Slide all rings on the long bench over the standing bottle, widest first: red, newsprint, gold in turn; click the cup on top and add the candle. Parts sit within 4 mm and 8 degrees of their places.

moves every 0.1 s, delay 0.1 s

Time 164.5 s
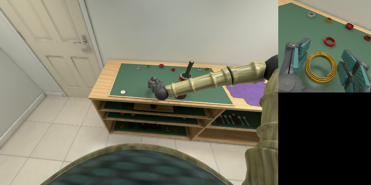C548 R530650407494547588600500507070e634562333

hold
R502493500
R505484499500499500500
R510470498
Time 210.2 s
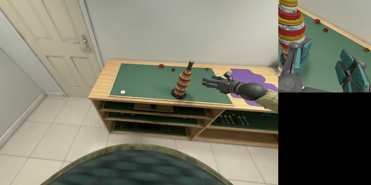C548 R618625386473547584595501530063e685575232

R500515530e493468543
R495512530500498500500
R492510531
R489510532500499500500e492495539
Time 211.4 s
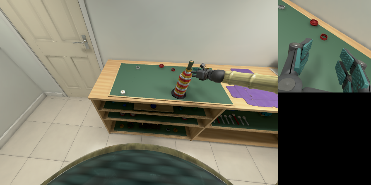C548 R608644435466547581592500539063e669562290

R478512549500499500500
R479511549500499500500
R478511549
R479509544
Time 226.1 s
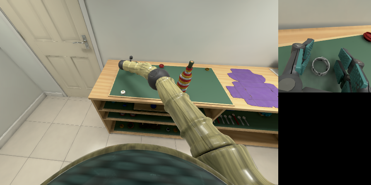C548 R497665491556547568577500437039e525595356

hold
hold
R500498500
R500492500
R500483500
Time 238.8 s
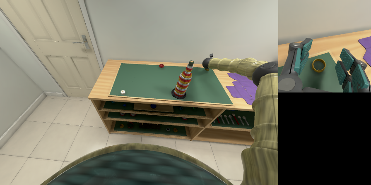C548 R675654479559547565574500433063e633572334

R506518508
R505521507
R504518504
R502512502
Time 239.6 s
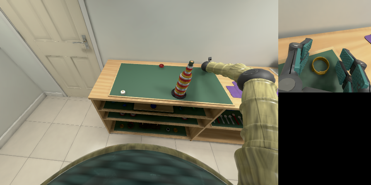C548 R679664483559547565574500433063e627583339

hold
R500499500
hold
hold
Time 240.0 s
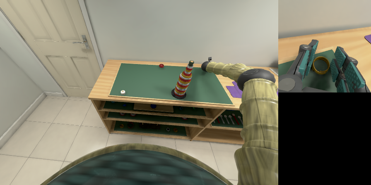C548 R679664483559547565574500433039e627583339

hold
R499498499
R499492499
R500483500
R500472500
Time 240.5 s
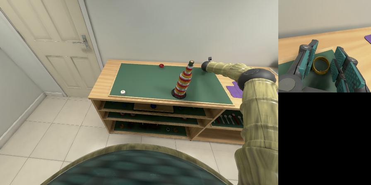C548 R678664483559547565574500433039e627582338

R499467500
R499472500
R499481499
R500491500
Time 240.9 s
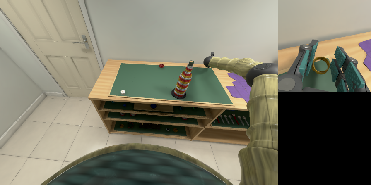C548 R679652483559547566574500433039e630574337

R500497500
hold
hold
hold
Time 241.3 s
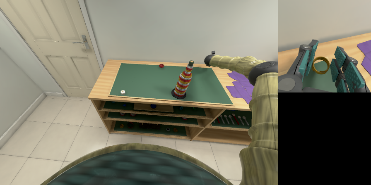C548 R679650483559547565574500433039e631573336

hold
R499499500
R498499500
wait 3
R494495495500499500500
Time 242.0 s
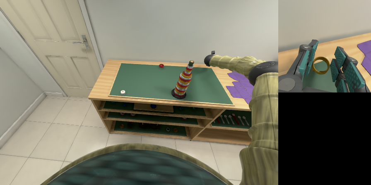C548 R678650483559547565574500433039e631573336

R488489489500497500500
R480481482500494499500e520468481
R473476476500492500500
R467472472500491500500
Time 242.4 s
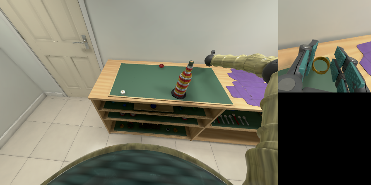C548 R672645477555547569578500438039e636565331

R466471470500490500500
R465470470500490500500
R465470470500490500500
R464470470500489500500
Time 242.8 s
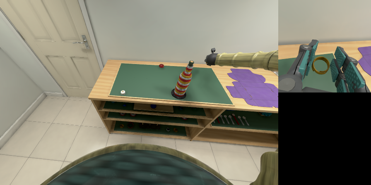C548 R657632465545546576586500449039e648551317

R465471470500489500500
R465471470499490500500
R465471470499490500500
R465471470500490500500
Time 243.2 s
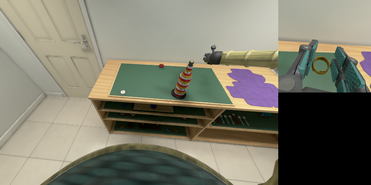C548 R642620452533547582593500463039e657542303

R465471469500489500500
R465470469500489500500
R465470470500490500500
R464471470499490500500
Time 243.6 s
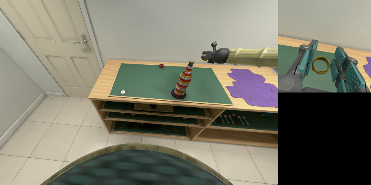C548 R628608438520546586597500477039e663536290

R464472470499490500500
R465471470500490500500
R465471469500489500500
R464472469500489500500
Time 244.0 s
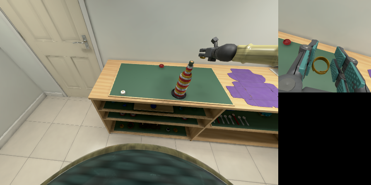C548 R613596425508546588600500492039e666531278

R463474469500489500500
R462478468499489500500
R461482467499489500500
R462489468500489500500
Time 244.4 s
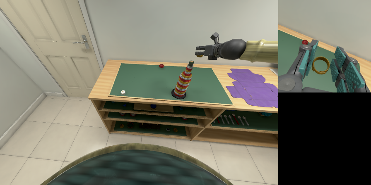C548 R597586412494547588600500507039e668526268

R466495470500490500500
R474501477499492500500
R481504484499494500500
R489505492
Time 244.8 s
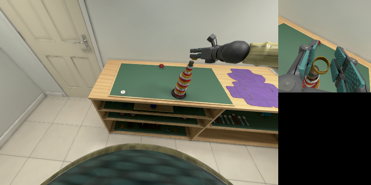C548 R583584399482547586598500521039e670526262

R496504498
R499503500
hold
hold
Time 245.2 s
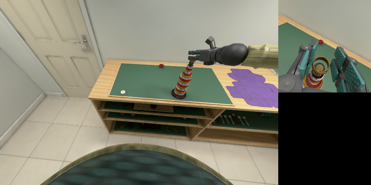C548 R582586399481547586598500522039e670526262

hold
R499503500
R499506501
R499507501
R499507500
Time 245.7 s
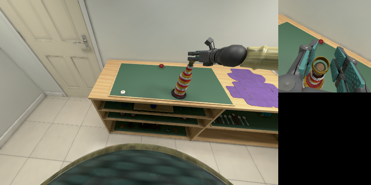C548 R582587399481547586598500522039e670527263

R499509499
R499512499
R499514500
R499513500500499500524
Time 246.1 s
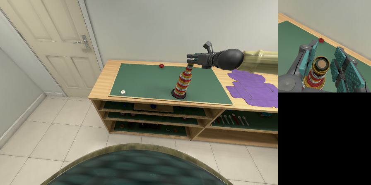C548 R582592399481547586598500522039e671530264

R499508500
hold
hold
hold
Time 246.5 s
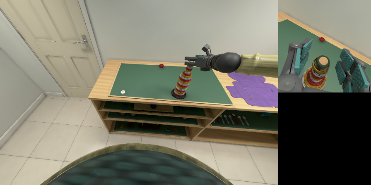C548 R582595399480547586597500522063e672532265

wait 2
R502500491
R504499481
R508497468
R510496458
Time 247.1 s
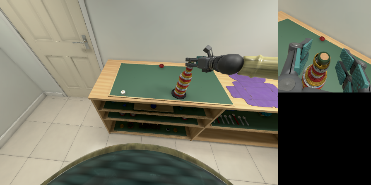C548 R583595395480547586597500523063e674534261

R510490458500501500500
R507481465e516537460
R503467479e511534475
R500457494500501500500e504514492
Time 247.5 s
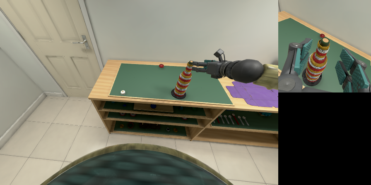C548 R587590379481547586598500522063e681547243

R496456513500503500500e494480513
R491464527500506500514e486457528
R488478540500509500500
R486490547500511500500
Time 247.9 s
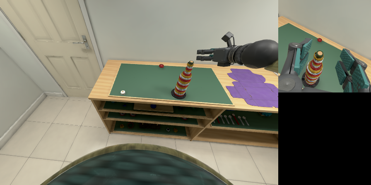C548 R586572384486547587599500516077e676536251

R485496551500512500500
R484499553500512500500
R483500554501512500500
R484499554501513500500
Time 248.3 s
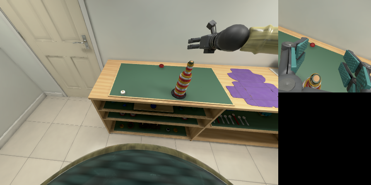C548 R580570407502548588600500498077e660517277

R485499553501513500500
R485499552501513500500
R486500553500513500500
R485500553500512500500
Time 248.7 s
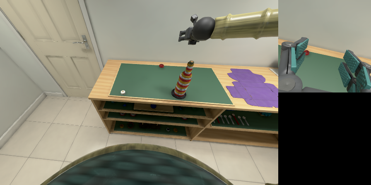C548 R574570427516547587598500481077e646511294

R485500553501512500500
R486500552501513500500
R486500552501513499500
R486500553500512499500
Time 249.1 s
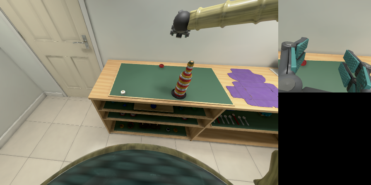C548 R568570450532548582593500464077e625508315

R486500553500512500500
R487500552501513500500
R487504552501512500500
R487510550501512500500
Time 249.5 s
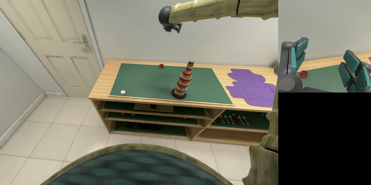C548 R561571475548548573584500445077e595516338

R490523542501510499500
R493536531501507499500
R497547518501504499500
R500552507
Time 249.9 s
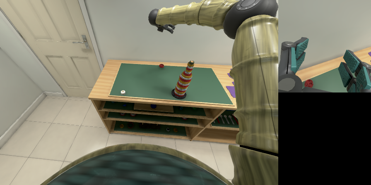C548 R557580490557548567576500435077e580528348

R501554502
R501555501
R500556500500500500500
R501556500
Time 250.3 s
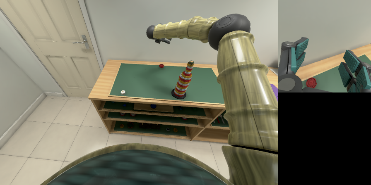C548 R557603493558547567575500434077e577540353

R501555500
R500555499
R500554500
R500554500
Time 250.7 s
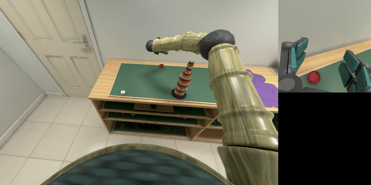C548 R557627493558547566575500434078e575553357

R500549499
R499542499
R500530500
R500519500
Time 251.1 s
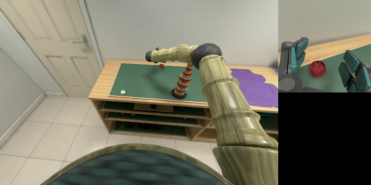C548 R557650492558547566575500434078e572569359

R500509499
R499502499
hold
hold
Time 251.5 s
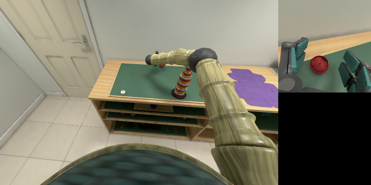C548 R557654492558547566575500434078e571570359

R503505504
R507511508
R508518509
R508520509
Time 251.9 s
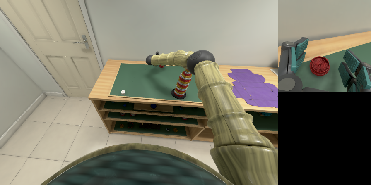C548 R559657495558547566575500434077e571573360

R505518506
R503513502
R501507500
R500502500
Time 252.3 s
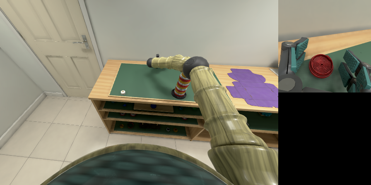C548 R561664497558547566575500434077e568581360

hold
R499499500500500500474
hold
R500500500
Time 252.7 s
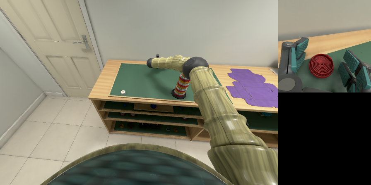C548 R561664497558547566575500434062e568582360

hold
R500500499500500500490
R500500500500500500490
R500499500500500500490
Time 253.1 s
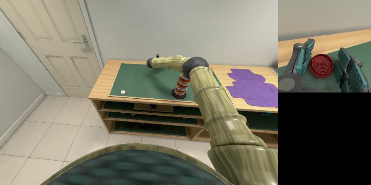C548 R561664497558547566575500434053e568582360

R500492500
R500483500
R500473500
R500469499
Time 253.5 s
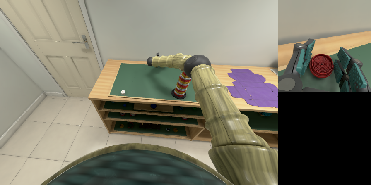C548 R561658497558547567575500434053e570577360

R500472500
R500482500
R499491500
hold
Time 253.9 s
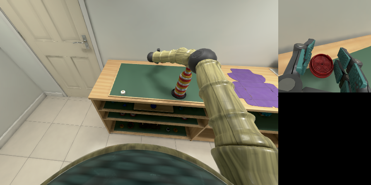C548 R561650497558547566575500434053e571571360

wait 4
R500500500
hold
R500500500
hold
hold
R495496494
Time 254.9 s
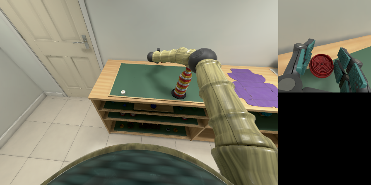C548 R561650497558547566575500434053e571571359

R490491487
R486482478500499500500
R484474470500498500500
R490467464500495500500
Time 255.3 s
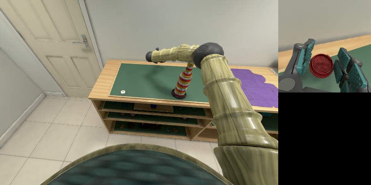C548 R556645490557546567576500435053e574564358

R497464463499493500500
R507461464499491500500e539449478
R512461466499490500500
R515460466499489500500
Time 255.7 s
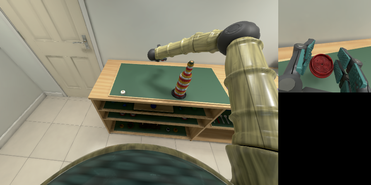C548 R556629475549546574583500445053e588543352

R516460466499489500500
R516460467500489500500
R516461467500489500500
R516461467500489500500
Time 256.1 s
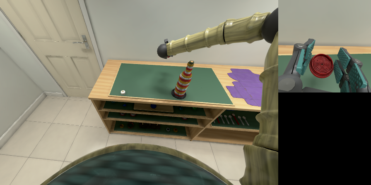C548 R562612460536547581591500459053e607526338

R516460467500489500500
R516460466499489500500
R516460466499488500500
R515462465500488500500e539481450
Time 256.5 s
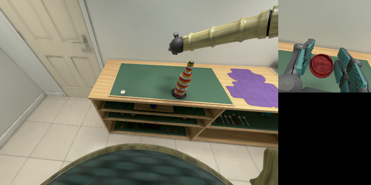C548 R569596446522547585597500475053e626515320

R516465462500488500500e539485447
R516472458500487500500e541492444
R516480454500486500500
R515489451500485500500
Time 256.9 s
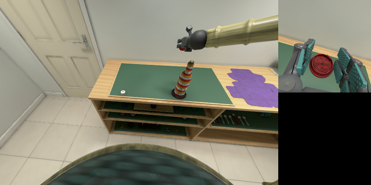C548 R575582429506547588600500493053e643509297

R513497449499485500500
R512503452499486500500
R510505457500488500500
R507506467500490500500
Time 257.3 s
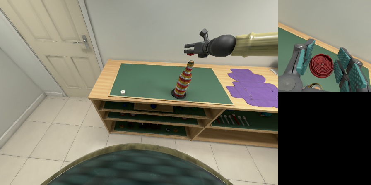C548 R581582406486547587599500516053e663517269

R505507477500493499500
R502507489
R501505496
R500503500499500500500
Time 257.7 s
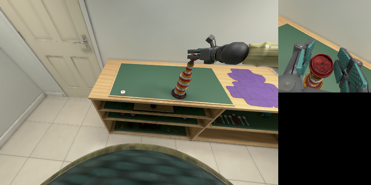C548 R583584399481547586598500522053e668521262

hold
hold
R499503500
R498506500
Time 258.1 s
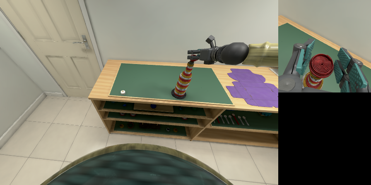C548 R583585399481547586598500522054e668521262

R499508500
R499508500
R499507500
R499507500
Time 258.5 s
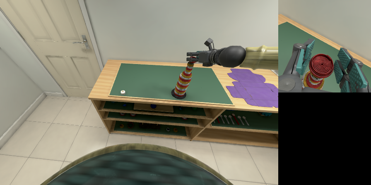C548 R582589399481547586598500522054e668524264

R499509500
R499511500
R499514501
R499518501
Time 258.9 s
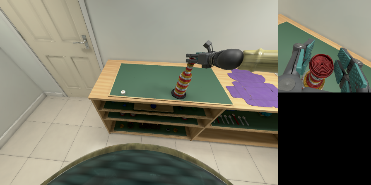C548 R583590400481546587598500522054e669526265

R499517501
R499515501
hold
hold
